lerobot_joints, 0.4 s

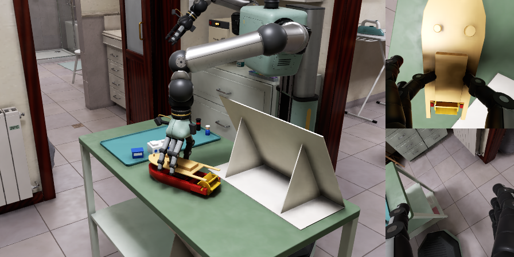R joints 84 126 -57 142 -63 11 -139, 372 -466 303, 68 4 -73, -15 -97 -19, 126, tips 0 -75 145, 23 74 147, 0 74 147, -23 74 147. L joints 105 51 -121 68 -75 15 145, 592 482 84, 1 1 -100, -78 -63 -1, 40, tips 0 30 144, 23 -78 145, 0 -28 146, -23 -77 145. Torso joints 712. Base. Camera 900 1587 654, -28 -88 -37, -95 30 1
{"right_j1.pos": 84.3, "right_j2.pos": 125.5, "right_j3.pos": -56.6, "right_j4.pos": 141.9, "right_j5.pos": -62.9, "right_j6.pos": 10.9, "right_j7.pos": -139.0, "right_grip.pos": 100, "right_thumb_x.pos": 0.0, "right_thumb_y.pos": -75.3, "right_thumb_z.pos": 145.1, "right_index_x.pos": 23.0, "right_index_y.pos": 73.6, "right_index_z.pos": 146.7, "right_middle_x.pos": 0.0, "right_middle_y.pos": 73.6, "right_middle_z.pos": 146.7, "right_ring_x.pos": -23.0, "right_ring_y.pos": 73.6, "right_ring_z.pos": 146.7, "left_j1.pos": 104.8, "left_j2.pos": 51.0, "left_j3.pos": -121.0, "left_j4.pos": 67.8, "left_j5.pos": -74.7, "left_j6.pos": 15.3, "left_j7.pos": 145.2, "left_grip.pos": 32, "left_thumb_x.pos": 0.0, "left_thumb_y.pos": 29.9, "left_thumb_z.pos": 144.2, "left_index_x.pos": 23.0, "left_index_y.pos": -78.0, "left_index_z.pos": 144.8, "left_middle_x.pos": 0.0, "left_middle_y.pos": -28.3, "left_middle_z.pos": 145.9, "left_ring_x.pos": -23.0, "left_ring_y.pos": -77.5, "left_ring_z.pos": 145.0, "t1.pos": 712.3, "forward.pos": 0.0, "left.pos": 0.0, "turn_left.pos": 0.0}

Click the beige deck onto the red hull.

{"right_j1.pos": 84.3, "right_j2.pos": 125.5, "right_j3.pos": -56.6, "right_j4.pos": 141.9, "right_j5.pos": -62.9, "right_j6.pos": 10.9, "right_j7.pos": -139.0, "right_grip.pos": 100, "right_thumb_x.pos": 0.0, "right_thumb_y.pos": -75.3, "right_thumb_z.pos": 145.1, "right_index_x.pos": 23.0, "right_index_y.pos": 73.6, "right_index_z.pos": 146.8, "right_middle_x.pos": 0.0, "right_middle_y.pos": 73.6, "right_middle_z.pos": 146.8, "right_ring_x.pos": -23.0, "right_ring_y.pos": 73.6, "right_ring_z.pos": 146.8, "left_j1.pos": 104.4, "left_j2.pos": 51.2, "left_j3.pos": -121.0, "left_j4.pos": 67.8, "left_j5.pos": -74.3, "left_j6.pos": 14.5, "left_j7.pos": 146.0, "left_grip.pos": 20, "left_thumb_x.pos": 0.0, "left_thumb_y.pos": 7.9, "left_thumb_z.pos": 137.1, "left_index_x.pos": 23.0, "left_index_y.pos": -77.6, "left_index_z.pos": 145.0, "left_middle_x.pos": 0.0, "left_middle_y.pos": 3.8, "left_middle_z.pos": 133.9, "left_ring_x.pos": -23.0, "left_ring_y.pos": -78.2, "left_ring_z.pos": 144.9, "t1.pos": 712.3, "forward.pos": -0.1, "left.pos": 0.1, "turn_left.pos": 0.0}
